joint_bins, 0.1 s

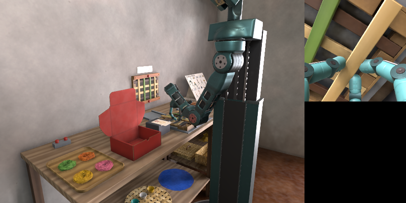R joints 104 22 104 -46 -106 -125, -107 -384 58, -10 -1 -99, 99 1 -10, 20, tips 0 -24 152, 13 8 150, -13 8 150. Torso joints 622. Base. Camera 994 312 492, -74 -63 -23, -64 77 -3

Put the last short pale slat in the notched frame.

128 128 127 128 128 128 9 128 128 128 128 128 128 128 128 128 128 128 128 128
